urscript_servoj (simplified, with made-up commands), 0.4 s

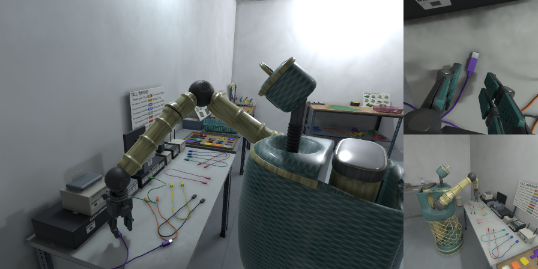R joints 128 -17 58 94 -54 -53 96, 551 348 855, 10 -2 -99, -12 -99 1, 42. Torso joints 521. Base. Camera -106 699 1474, 58 -76 -31, -79 -61 2
servoj([2.2408, -0.2958, 1.0206, 1.6470, -0.9379, -0.9315, 1.6796])
rq_move(159)
set_torso([0.521])
set_base([0.000, 0.000, 0.0000])

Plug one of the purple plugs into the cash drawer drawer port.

servoj([2.2222, -0.3159, 0.9974, 1.6427, -0.9521, -0.8973, 1.7065])
rq_move(188)
